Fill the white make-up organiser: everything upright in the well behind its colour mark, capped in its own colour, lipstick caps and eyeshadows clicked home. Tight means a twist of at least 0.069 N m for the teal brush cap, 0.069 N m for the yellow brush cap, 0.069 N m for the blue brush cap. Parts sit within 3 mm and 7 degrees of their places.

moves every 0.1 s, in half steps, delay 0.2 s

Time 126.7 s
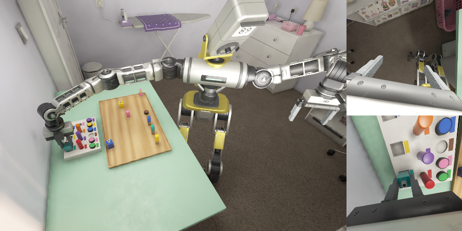C542 R376682385500600500592500540029e425619438 L635623379500600500401500514110e676586436

hold
R498510500
R498518500
R500518500
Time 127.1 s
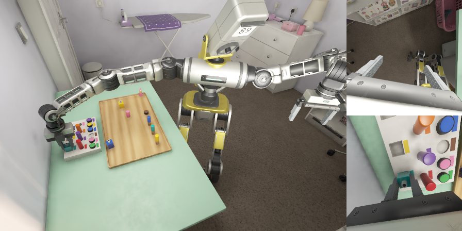C542 R376683385500600500592500540029e425619438 L635623379500600500401500514110e676586436

R500510500500500500510
R500504500498500500509
hold
R500500500500500500500
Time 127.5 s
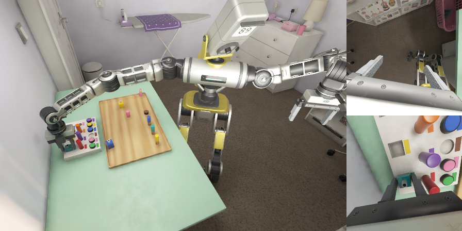C542 R376687386500600500592500540039e425620437 L635623379500600500401500514110e676586436

hold
hold
hold
hold
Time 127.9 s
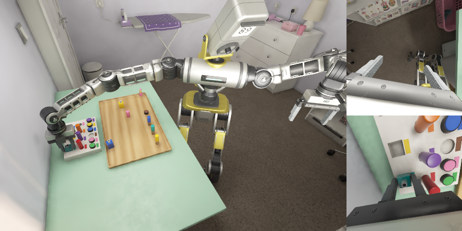C542 R376687385500600500592500540038e425620437 L635623379500600500401500514110e676586436

hold
R500486500
R500470500
R500444500
R504426502
R526424506500496500500
